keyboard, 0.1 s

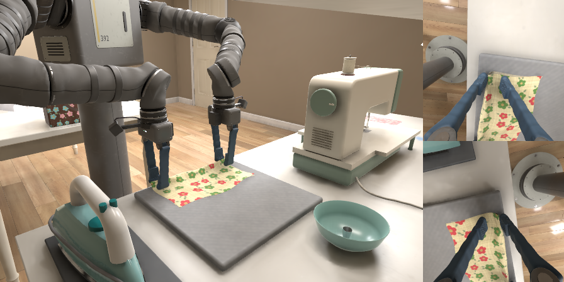R -143 344 666, 0 100 0, -62 0 78, 28. L 33 344 805, 0 100 0, 62 0 -79, 28. Camera 386, 0 34 94, 100 1 0

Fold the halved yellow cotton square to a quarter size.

R> d2 r10 s1 q5 L> a1 r8 e5 l1
